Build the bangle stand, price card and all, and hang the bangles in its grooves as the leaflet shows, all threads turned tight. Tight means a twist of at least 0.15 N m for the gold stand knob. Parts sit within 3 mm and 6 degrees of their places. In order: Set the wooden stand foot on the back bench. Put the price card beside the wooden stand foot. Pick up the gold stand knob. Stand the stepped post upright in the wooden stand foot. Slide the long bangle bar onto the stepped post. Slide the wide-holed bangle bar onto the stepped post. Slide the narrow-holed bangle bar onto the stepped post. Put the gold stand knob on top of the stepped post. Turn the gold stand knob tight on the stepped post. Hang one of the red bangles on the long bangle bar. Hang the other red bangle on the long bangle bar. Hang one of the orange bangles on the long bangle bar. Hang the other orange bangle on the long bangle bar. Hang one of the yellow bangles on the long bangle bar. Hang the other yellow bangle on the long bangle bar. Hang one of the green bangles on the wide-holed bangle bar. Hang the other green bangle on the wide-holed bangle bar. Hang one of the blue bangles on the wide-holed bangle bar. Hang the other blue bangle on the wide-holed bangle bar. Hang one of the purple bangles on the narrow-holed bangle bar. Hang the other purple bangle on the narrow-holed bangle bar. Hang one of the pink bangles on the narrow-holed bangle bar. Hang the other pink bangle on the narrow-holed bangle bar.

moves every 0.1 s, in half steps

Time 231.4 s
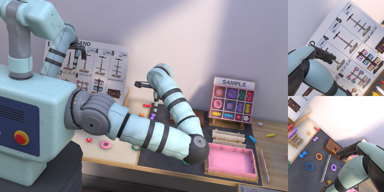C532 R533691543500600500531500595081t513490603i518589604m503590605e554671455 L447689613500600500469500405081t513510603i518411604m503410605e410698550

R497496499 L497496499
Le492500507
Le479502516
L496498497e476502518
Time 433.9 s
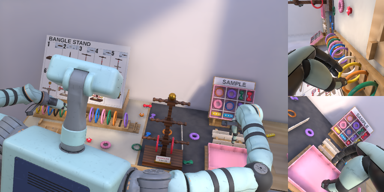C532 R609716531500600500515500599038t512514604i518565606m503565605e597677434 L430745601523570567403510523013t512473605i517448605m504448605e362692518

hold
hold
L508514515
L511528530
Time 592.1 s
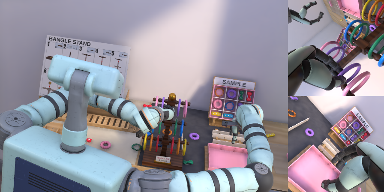C532 R610716530500600500515500599038t512514604i518565606m503565605e597677434 L537693539488524596401488491004t513470604i518454606m503453606e456677531

Li500499500
Lt500502500i500498500m500498500
Lt500502500i500497500m500497500
Lt500504500i500496500m500496500
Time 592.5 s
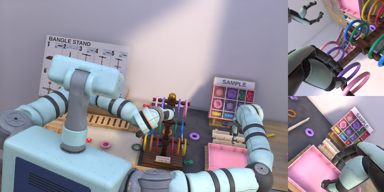C532 R610716530500600500515500599038t512514604i518565606m503565605e597677434 L537693539488524596401488491009t512472605i518452606m503451606e456677531

Lt500502500i500495500m500496500
hold
hold
hold
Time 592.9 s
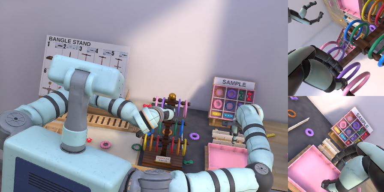C532 R610716530500600500515500599038t512514604i518565606m503565605e597677434 L537693539488524596401488491015t512475605i518447606m503447606e456677531

hold
hold
hold
hold
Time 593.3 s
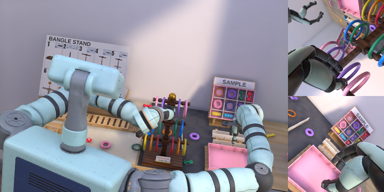C532 R610716530500600500515500599038t512514604i518565606m503565605e597677434 L537693539488524596401488491015t512475605i518447606m503447606e456677531

hold
hold
hold
hold
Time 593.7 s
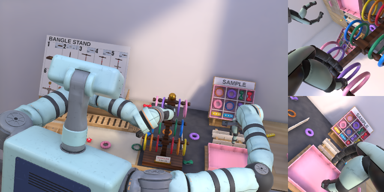C532 R610716530500600500515500599038t512514604i518565606m503565605e597677434 L537693539488524596401488491015t512475605i518447606m503447606e456677531

hold
L494496499497512497500e480486511
L492496502494524491500
L490496502491528490500
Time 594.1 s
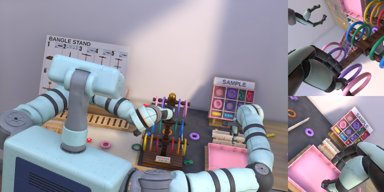C532 R610716530500600500515500599038t512514604i518565606m503565605e597677434 L537693539498526597400491500015t512475605i518447606m503447606e452675534

L490496502491528490500
L492496502491528490500
L492496502492528492500
L492496502492528492500
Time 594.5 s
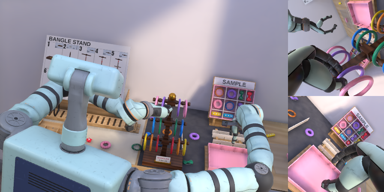C532 R610716530500600500515500599038t512514604i518565606m503565605e597677434 L537693539517531593402498519015t512475605i518447606m503447606e441674539

L492496502491526490500
L494496501494518493500
hold
hold
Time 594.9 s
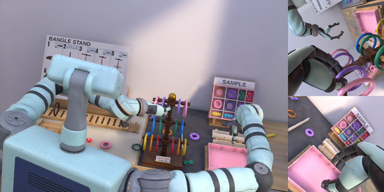C532 R610716530500600500515500599038t512514604i518565606m503565605e597677434 L536693540534534588406504534015t512475605i518447606m503447606e434674540

hold
Lt500494500i500506500m500506500
hold
Lt500494500i500507500m500506500
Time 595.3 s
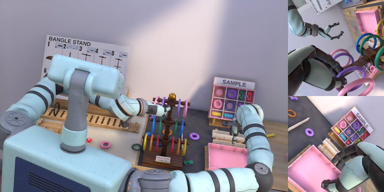C532 R610716530500600500515500599038t512514604i518565606m503565605e597677434 L536693540533534588406504534008t512471605i518451606m503451606e434674540

Lt500494499i500507499m500507499
Lt500498499i500503499m501502499
Lt501493498i499505498m501502499
Lt501491497m501502498
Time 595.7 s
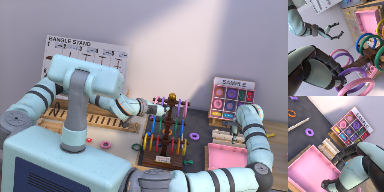C532 R610716530500600500515500599038t512514604i518565606m503565605e597677434 L536693540533534588406504534004t512470605i518454606m504453606e434674540

Lt501490497i499505498
hold
L498494499t501492498m500503499
L498492499
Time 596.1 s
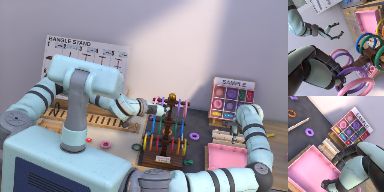C532 R610716530500600500515500599038t512514604i518565606m503565605e597677434 L536693540533534588406504534003t512469605i518454606m504453606e434674540

L496488499
L497488497502494500500
L501490496502482500500
L503494495500482500500
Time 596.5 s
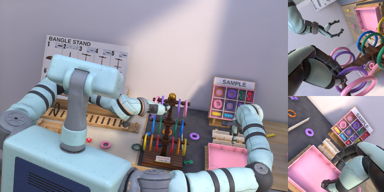C532 R610716530500600500515500599038t512514604i518565606m503565605e597677434 L536691539528534590404504528003t512469605i518454606m504453606e437674540

L501496496500490500500
hold
hold
L496498501500510492500e483500504
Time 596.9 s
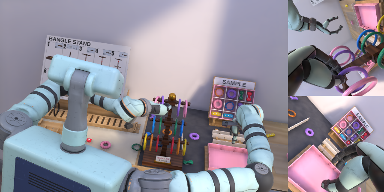C532 R610716530500600500515500599038t512514604i518565606m503565605e597677434 L537691539524534591403504524003t512469605i518454606m504453606e439674539

L497500503499516488500
L495504503500512492500
L496504501t501494498i500504499
Lt500498500i500501500m500501500
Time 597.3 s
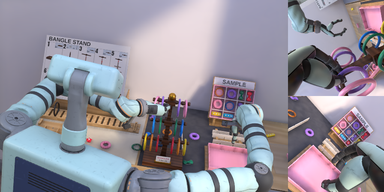C532 R610716530500600500515500599038t512514604i518565606m503565605e597677434 L537692540533532589406510532003t513469605i518453606m504453606e434675540

L500498498t500501500i500499500m500499500
L498498499t500501500m500499500
Lt500502500i500498500m500498500
Lt500502500i500498500m500497500
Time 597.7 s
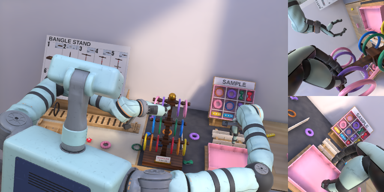C532 R610716530500600500515500599038t512514604i518565606m503565605e597677434 L537692540533532589406510532007t512471605i518452606m504451606e434675540

Lt500505500i500494500m500495500
Lt500503499i500495499m500496499
hold
Li500499500
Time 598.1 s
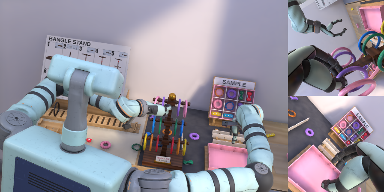C532 R610716530500600500515500599038t512514604i518565606m503565605e597677434 L537692540533532589406510532015t512474604i518447605m504447605e434675540

hold
hold
L493488473
L484484452498500499500t500499500i500502500m500502500
L457504469492500502500t501497499i500503499m500501499
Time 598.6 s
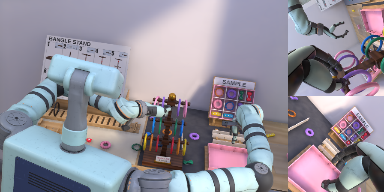C532 R610716530500600500515500599038t512514604i518565606m503565605e597677434 L536691535534533588406510532015t512474604i518447606m504447605e435676540

L430530501485498506500t500499500i500501500m500502500
L417544524483498504500t500498500i500503499m500501500e416514512
L417548539483498504500t501495499i500504499m500501500e407510506
L422548552483498506500t500500501i500499500e405508500
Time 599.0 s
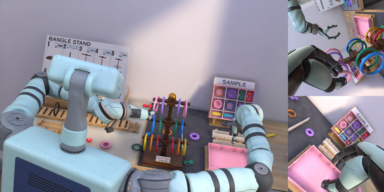C532 R610716530500600500515500599038t512514604i518565606m503565605e597677434 L520700539532544584405511530009t513472604i518451605m504448605e419678542

L428544561485498506500i500498501e408502494
L434540568486498503500e415498488
L438536573486498503500t500501500
L438538575486498503500
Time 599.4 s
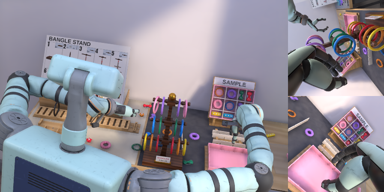C532 R610715530500600500515500599038t512514604i518565606m503565605e597677434 L505710553529554579405511528012t513473605i518448606m504449605e399678540

L440536576488498503500
L440536576489498505500
L440536574489498505500
L440536574488500503500
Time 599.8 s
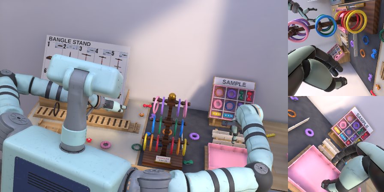C532 R610716530500600500515500599038t512514604i518565606m503565605e597677434 L492719570526562574404510526012t513473604i518449606m504449605e388676537

L440536574486500503500
L441536572486498503500
L444532567488498503500
L467518541
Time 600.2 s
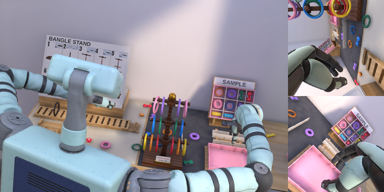C532 R609716530500600500515500599038t512514604i518565606m503565605e597677434 L480728587525569568404510524012t513473604i518449606m504449605e386669536

L489502513
hold
hold
hold
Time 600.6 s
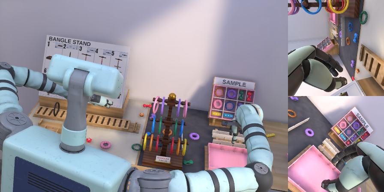C532 R610716530500600500515500599038t512514604i518565606m503565605e597677434 L478729589524570567403510524012t513473604i518449606m504449605e387667536

hold
L501498496
L503498495
hold
hold
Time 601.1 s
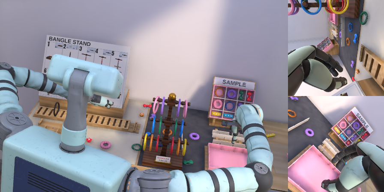C532 R610716530500600500515500599038t512514604i518565606m503565605e597677434 L479729589524570567403510524012t513473604i518449606m504449605e387668536

hold
L505472462502500500500
L515446426506502501500
L529444417510504500500e486498493
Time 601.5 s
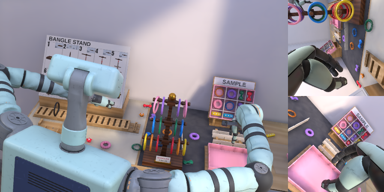C532 R609716530500600500515500599038t512514604i518565606m503565605e597677434 L481722579525568569404509525012t513473604i518449606m504449605e383668534

L546452417512506497500e507506504
L554456417512508497500e517514510
L554456419512508497500
L554456419512506497500
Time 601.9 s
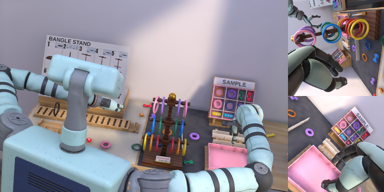C532 R610716531500600500515500599038t512514604i518565606m503565605e597677434 L493712561529561574405508531012t513473604i518449606m504449605e386670536

L554456417512506497500
L556452418512508497500
L558450424512508497500
L562446433514508497500e577484518
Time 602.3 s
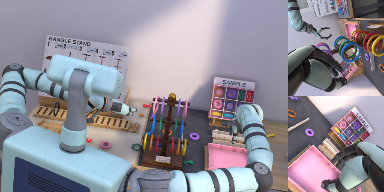C532 R610716530500600500515500599038t512514604i518565606m503565605e597677434 L506702544535553577407507537012t513473604i518449606m504449605e398670540

L566442441516508496500
L567440445514508497500
L567440453514506497500
L557462482512506497500
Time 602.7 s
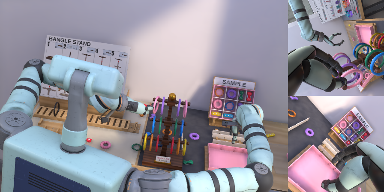C532 R610716530500600500515500599038t512514604i518565606m503565605e597677434 L521690533540544581409505542012t513473604i518449606m504449605e416664542

L544488512508504498500
L522498515
L504498507
L498498500
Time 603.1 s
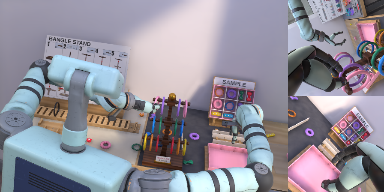C532 R610716531500600500515500599038t512514604i518565606m503565605e597677434 L526690536541542581410504543012t513473604i518449606m504449605e422665542

hold
hold
hold
L496496501
L494496501
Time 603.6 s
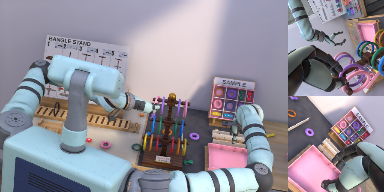C532 R610716530500600500515500599038t512514604i518565606m503565605e597677434 L526690536541542581410504543012t513473604i518449606m504449605e421665542

hold
hold
hold
L506506515
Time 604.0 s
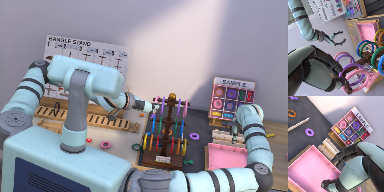C532 R610716530500600500515500599038t512514604i518565606m503565605e597677434 L526690536541542581410504543012t513473604i518449606m504449605e421665542

L513514530
L510512522
L504502509
hold
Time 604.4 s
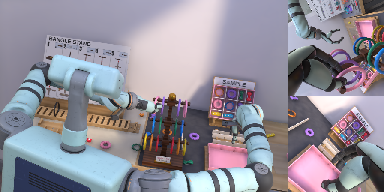C532 R610716530500600500515500599038t512514604i518565606m503565605e597677434 L529692541541542581410504543012t513473604i518449606m504449605e422667542

L498496499
Lt500497500i500504500m500502501
Lt500495500i500506500m500504501
Lt500495500i500506500m500504500
